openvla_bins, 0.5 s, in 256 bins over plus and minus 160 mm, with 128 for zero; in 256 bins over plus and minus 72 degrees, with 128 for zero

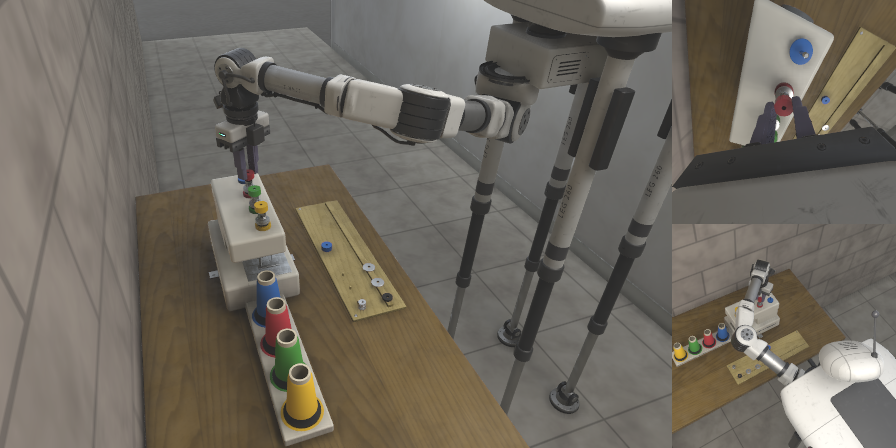R -192 -116 1074, -1 81 58, 59 -47 66, 24. Base. Camera 775, 0 -81 -58

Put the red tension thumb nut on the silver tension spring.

128 129 129 128 170 158 90 128 128 128
